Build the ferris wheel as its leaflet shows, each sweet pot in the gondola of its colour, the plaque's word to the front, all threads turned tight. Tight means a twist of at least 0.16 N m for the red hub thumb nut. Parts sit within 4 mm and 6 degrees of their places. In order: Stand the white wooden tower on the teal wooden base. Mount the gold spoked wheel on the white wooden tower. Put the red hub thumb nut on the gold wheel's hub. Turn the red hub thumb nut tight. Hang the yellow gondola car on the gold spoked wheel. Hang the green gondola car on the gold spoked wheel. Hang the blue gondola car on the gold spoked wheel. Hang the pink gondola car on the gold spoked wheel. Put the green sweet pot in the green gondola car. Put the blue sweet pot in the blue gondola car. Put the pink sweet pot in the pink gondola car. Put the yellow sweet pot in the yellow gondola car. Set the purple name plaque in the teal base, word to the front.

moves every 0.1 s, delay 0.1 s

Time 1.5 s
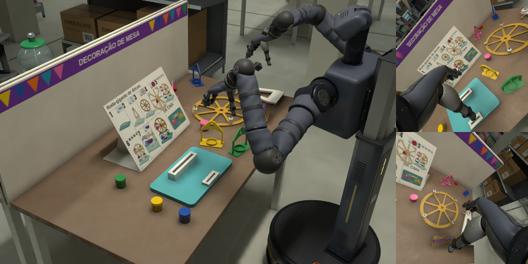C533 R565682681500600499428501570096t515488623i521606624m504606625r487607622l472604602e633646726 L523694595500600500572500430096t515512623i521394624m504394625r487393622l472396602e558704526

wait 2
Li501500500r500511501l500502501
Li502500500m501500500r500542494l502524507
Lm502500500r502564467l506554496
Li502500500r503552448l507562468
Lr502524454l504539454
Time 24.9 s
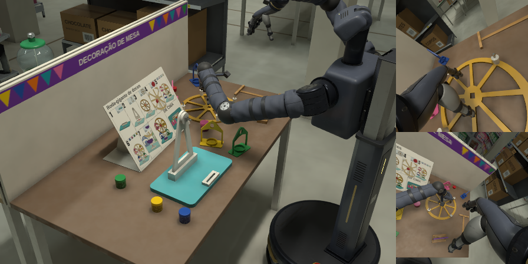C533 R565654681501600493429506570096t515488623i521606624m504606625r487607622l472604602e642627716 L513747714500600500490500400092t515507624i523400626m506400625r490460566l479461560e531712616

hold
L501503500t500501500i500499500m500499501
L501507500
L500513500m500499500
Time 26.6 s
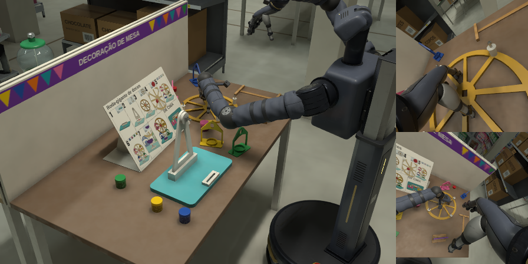C533 R565654681501600493429506570096t515488623i521606624m504606625r487607622l472604602e642627716 L513759714500600501491501400093t515507624i523400626m507399625r490460566l479461560e533717615

Lt500490499i500509499m500512500
Lt500501500i500509500m500511500
Lt501485501i500505501m499506500r500500498l500500499
Lt502468498i500511500m499513498r500500497l500500497
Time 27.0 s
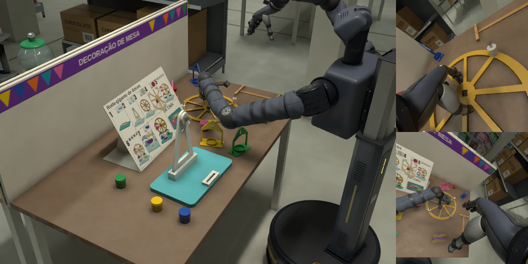C533 R565654681501600493429506570096t515488623i521606624m504606625r487607622l472604602e643627716 L513759714500600501491501400073t515498624i523412625m507409625r490460566l479461560e533718615

Lt503454493i499517499m499518497
Lt503457492r500500497
Lt503456489i501520498m498521496r500500497l501499498
Lt503457488i501522497m497522495l501499498
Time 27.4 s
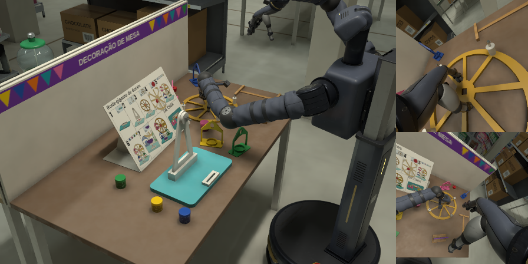C533 R565654680501600493429506570096t515488623i521606624m504606625r487607622l472604602e642627716 L513759714500600500491500400061t516490625i521415626m509413625r491460563l479461557e533717616

Lt503459489r500500497l501499498
Lt502466492i502518498m496519497l500500498
L500502500t501474495i502513499m496515498r499500497l500500498
Lt500482497i503509499m497511499l500500498
Lt500487499i503506500m497509500r500499497l500500498
L500500499t500491499i503504500m497507500r500499498l500499498
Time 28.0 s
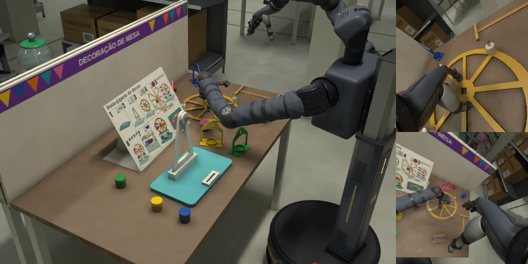C533 R565654681501600493429506570096t515488623i521606624m504606625r487607622l472604602e643627716 L513759714500600500491500400060t516489625i520416625m509413625r490460558l479460553e533717616

L500491499t500493500i503503500m497506500e497493498
L500481500t500490500i503504500m497507500r499498499
L500473501t500484499i503507500m497510499r499498500
L501471499t501474496i502512499m497514498
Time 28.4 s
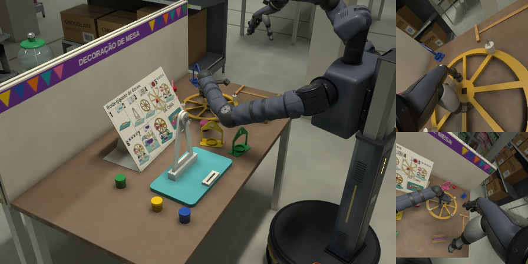C533 R564654681501600493429506570096t515488623i521606624m504606625r487607622l472604602e642627716 L513755714500600500491500400062t516491625i520416625m509413625r490459556l478459551e532715615

L502467495501501502500t502466493i502516498m497518496
L503463490502503503500
L505460479503504504500t501469494m496518497r500500499
L507456469503505506500t501473495i502513499m496515498
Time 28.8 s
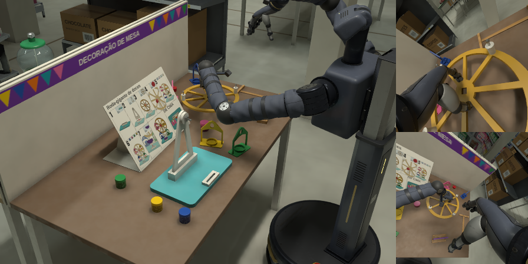C533 R565654681501600492429506570096t515488623i521606624m504606625r487607622l472604602e642627716 L513742712498600502489501401059t516489625i520417625m510414625r489457557l478459551e530710613

L509456462504505507500t501478497i502510500m496513499l500499500
L510458458504506508500t500482498i503508500m496511499e491487457
L510462455504506508500t500485499i503507500m497510499e493486454
L509464454505506509500t500486499i503507500m497509499
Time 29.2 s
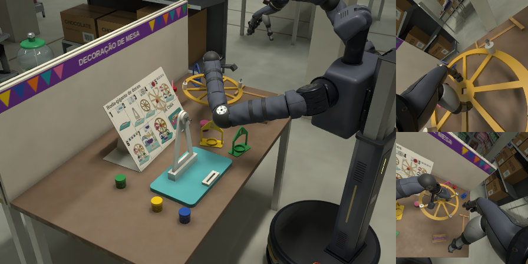C533 R565654681501600492429506570096t515488623i521606624m504606625r487607622l472604602e642627716 L517724697487599508481506402060t516490625i520416625m510413625r490457556l478458551e526706597

L509466453505507510500
L509468451504507510500t500480497i502509499m497512498
L509470449504507511500t501475496i502512499m496514498
L508471448505507512500t501473496m496515498
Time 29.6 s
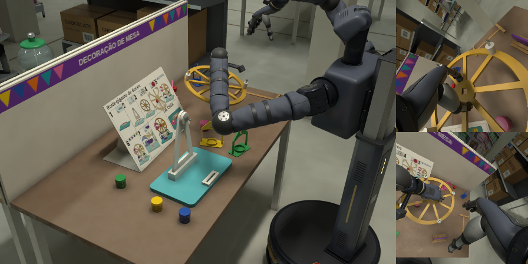C533 R565654681501600492429506570096t515488623i521606624m504606625r487607622l472604602e643627716 L520709677474595517471509405061t516491625i520416626m510414625r490457556l478458551e525700576

L507473447505507512500t501474496
L506475447505506512500t501476497m497514498
L505478449505506513500t501477497i503510499m497513498
L504481451505506513500t500479497i503509499m497512498
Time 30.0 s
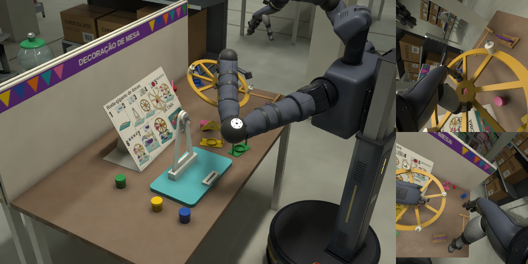C533 R565654681501600492429506570096t515488623i521606624m504606625r487607622l472604602e642627716 L523697655459587528460510409060t516490624i520417625m510414625r490457556l478458551e534691550

L503483449506505514500t500480498e569446433
L502485445507504515500m496511499e580459442
L499487441508503516500t500481498i502508500e581486453
L496491441508502516500
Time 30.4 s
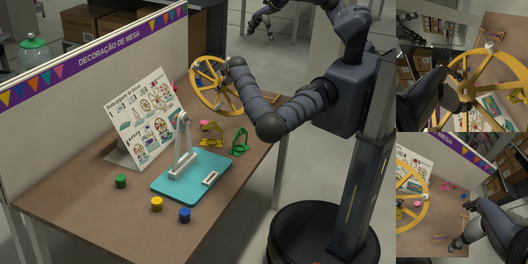C533 R565654681501600492429506570096t515488623i521606624m504606625r487607622l472604602e642627716 L524689633444574538451508413060t516491625i520417625m510414625r490457556l478458551e562671522

L493495441509501516500t500480498
L491500441509500516500t500479497i503509499m497512498
L489504442510499516500t500478497i503510499
L487507443512498516500m497513498
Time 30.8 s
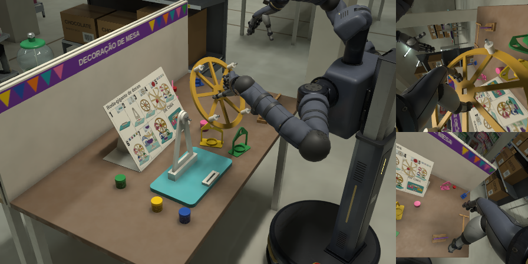C533 R565654681501600492429506570096t515488623i521606624m504606625r487607622l472604602e642627716 L522686611431555547448507415060t516491625i520416625m509414625r490457556l478458551e592682510

L483511447514497514500e531567508
L480516452515496512500t500479498i502509500m496512499e519565515
L478518459516495509500t500480498
L477519466518495507500
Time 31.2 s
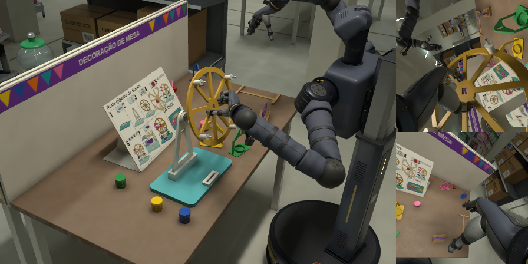C533 R565654680501600493429506570096t515488623i521606624m504606625r487607622l472604602e643627716 L515690585419525553449514415060t516490624i520417625m510414625r490457556l478458551e606709513

L478516477517496504500
L480513487515497502500t500478497i503510499m497512498
L484508495511498501500
L489504499508499501500
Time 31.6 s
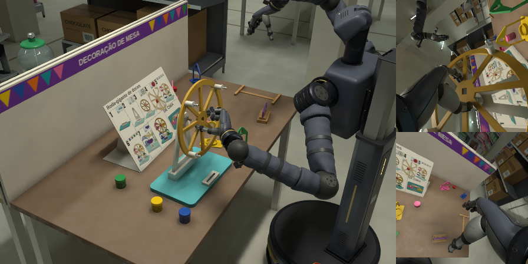C533 R565654681501600493429506570096t515488623i521606624m504606625r487607622l472604602e643627716 L505696575415506552452531418060t516491625i520417625m510414625r490457556l478458551e606726521

L494501501505499500500
L497500502503499500500
Lt500479497i502509499
hold
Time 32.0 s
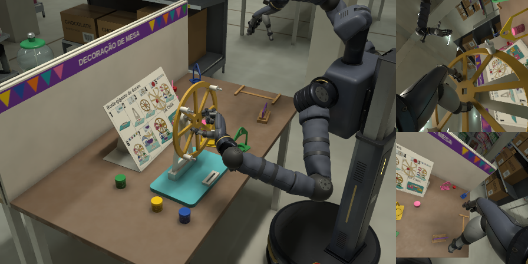C533 R565654681501600493429506570096t515488623i521606624m504606625r487607622l472604602e643627716 L502697575414500551453538420060t516491624i521417625m510414625r490457556l478458551e603731524

L500499500500500500500t500480498i502508500
Lt500481498m496511499
Lm496510499
hold
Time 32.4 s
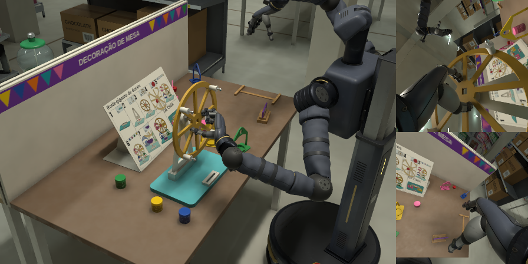C533 R565654681501600493429506570096t515488623i521606624m504606625r487607622l472604602e642627716 L501697575414500551453538420060t516491624i520417625m510414625r490457556l478458551e603731524

L499499500501500501500t500480498m497511498
L495500500502500503500
L491501501502499504500e490511508
L490501503e489511509
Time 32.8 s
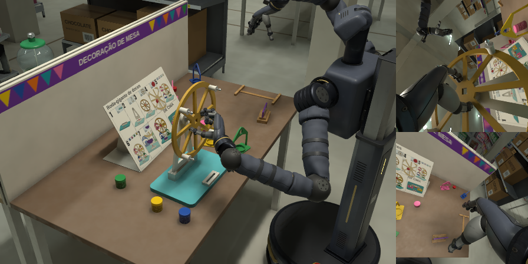C533 R565654681501600493429506570096t515488623i521606624m504606625r487607622l472604602e642627716 L500697575414498551452539421060t517491624i520417626m509414625r490457556l478458551e602732525

L492500504500500501500e490508507
L496500503500500501500e494503503
hold
hold
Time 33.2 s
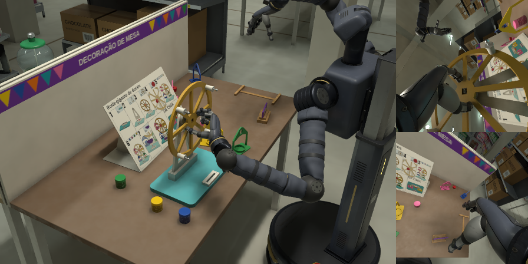C533 R565654681501600493429506570096t515488623i521606624m504606625r487607622l472604602e642627716 L497698576414495550452538421060t517491624i520417626m510414625r490457556l478458551e598735528

L500499500
hold
L500499501
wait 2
L498499501499501499500
L496500502
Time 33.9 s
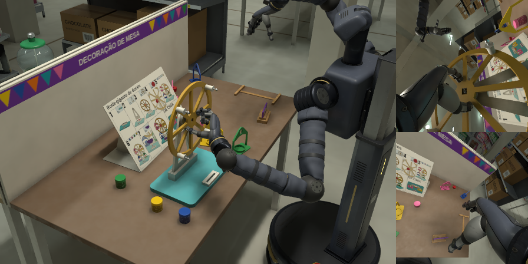C533 R565654681501600493429506570096t515488623i521606624m504606625r487607622l472604602e643627716 L497698576414495550452538421060t517491624i520417626m510414625r490457556l478458551e598735528

L496500503
L497499503
L497499503
L497499502
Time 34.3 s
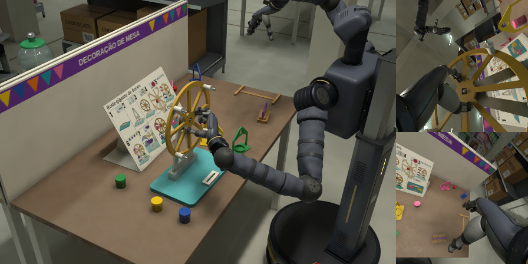C533 R565654681501600493429506570096t515488623i521606624m504606625r487607622l472604602e643627716 L495698577414496551452538421060t517491624i520417626m510414625r490457556l478458551e596734527

L497499502
L496499502
L496500502
L497500502
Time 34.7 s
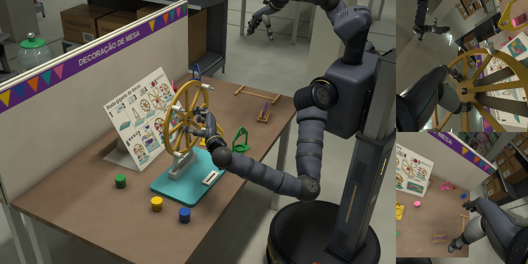C533 R565654681501600493429506570096t515488623i521606624m504606625r487607622l472604602e643627716 L493698578414496551452538421060t517491624i520417626m510414625r490457556l478458551e594734527

L499499502
hold
hold
L500499500
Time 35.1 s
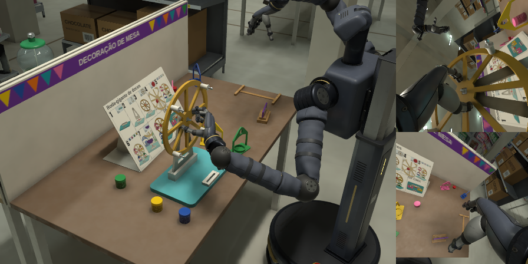C533 R565654681501600493429506570096t515488623i521606624m504606625r487607622l472604602e643627716 L492698579414496551452538421060t517491624i520417626m510414625r490457556l478458551e593734527

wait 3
Rr500499500
Ri501500500m501500500r500480501l501492504
Ri502500500m502500500r501448487l503463506
Rr502437457l507439486
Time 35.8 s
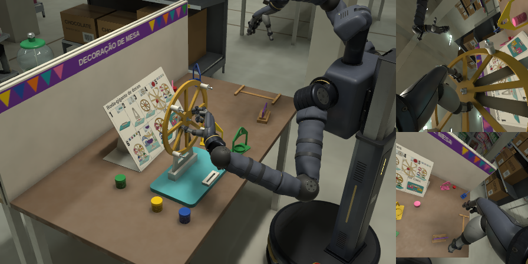C533 R565654681501600493429506570096t515488623i522606624m504606625r487595623l472600605e643627716 L492698579414496551452538421060t517491624i520417626m510414625r490457556l478458551e593734527

Ri502500500r502457447l507445457
Rr502484459l505472453
Rr501498486
Rr500500498l500501493
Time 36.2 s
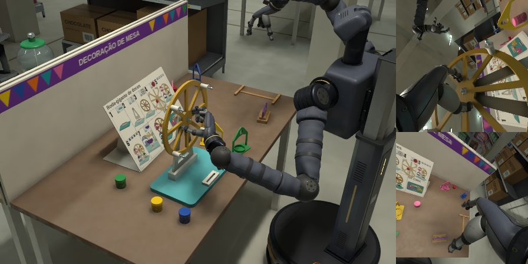C533 R565654681501600493429506570096t515488623i524605624m506606625r490540570l479538565e643627716 L492698579414496551452538421060t517491624i520417626m510414625r490457556l478458551e593734527

Rr500500498l500500498
Rr500500498l500500498 Lt499489501i503501501m498504500r500501502l500501501
Rr500500498l500500498 Lt498507501i502491501m499490501r500501504l501502505
Rr500500498 L501500500t499519499i503482500m499481500r500502508
Lt499523497i503478497m498480499
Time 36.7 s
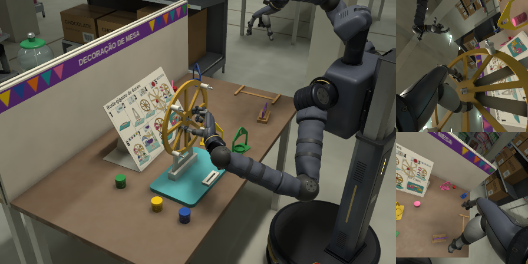C533 R565654681501600493429506570096t515488623i524605624m506606625r490540567l479539560e643627716 L492698579414496551452538421068t516493626i521412627m510409626r490458559l478460554e593734527

Li502485497m497484498r500501505
Lt500506498i501494498m497495499l500500502
Lm498500500r500500502
Lt500499500
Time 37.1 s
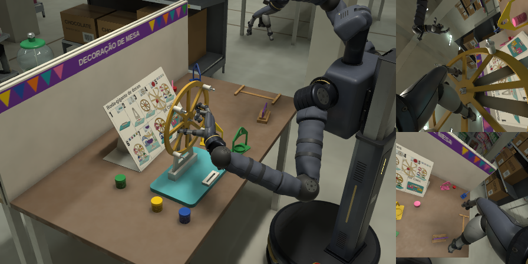C533 R565654681501600493429506570096t515488623i524605624m506606625r490540566l479539560e643627716 L493698579414496551452538421096t515513623i524394624m506391625r490460565l478460557e593734527

Ll500500502
Lm500501500
hold
Ll501501501
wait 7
L501500500
L502500499
hold
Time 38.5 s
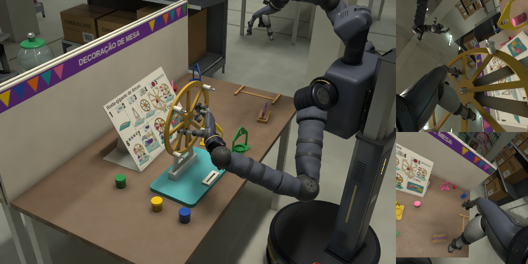C533 R565654681501600493429506570096t515488623i524605624m506606625r490540566l479539560e643627716 L493698579414496551452538421096t515512623i524394624m506393625r490460566l479461560e593734527

L502500499
L504500498
L508500495
L512500493
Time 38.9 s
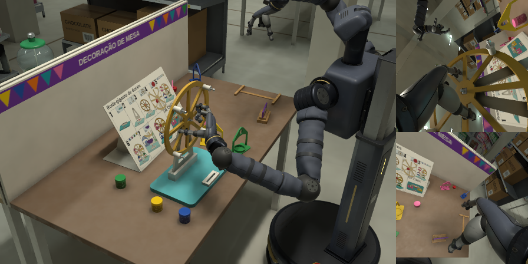C533 R565654681501600493429506570096t515488623i524605624m506606625r490540566l479539560e643627716 L494698578414496551452538421096t515512623i524394624m506393625r490460566l479461560e595734527

L514500492
L514500492
L511500493e513493494
L508500495e512487489
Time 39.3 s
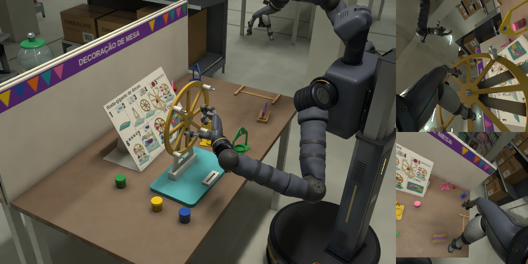C533 R565654681501600493429506570096t515488623i524605624m506606625r490540566l479539560e642627716 L499698575414496551452538421096t515512623i524394624m506393625r490460566l479461560e600735527

L506500497e509487490
L504500498e506491494
Le503495497
hold
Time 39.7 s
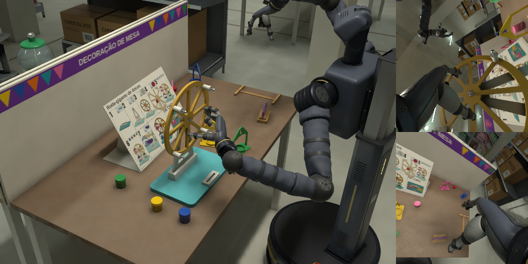C533 R565654681501600493429506570096t515488623i524605624m506606625r490540566l479539560e642627716 L502698573414496551452538421096t515512623i524394624m506393625r490460566l479461560e604730524

hold
L500500500
hold
B500500505
B500500514
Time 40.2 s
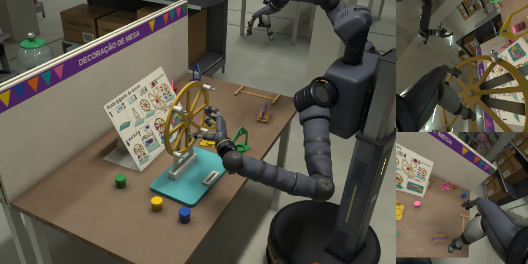C533 R565654681501600493429506570096t515488623i524605624m506606625r490540566l479539560e642627716 L502698573414496551452538421096t515512623i524394624m506393625r490460566l479461560e604730523

B500500526
B500500538
L501500498 B500500549
R500500499 L501500498 B500500558
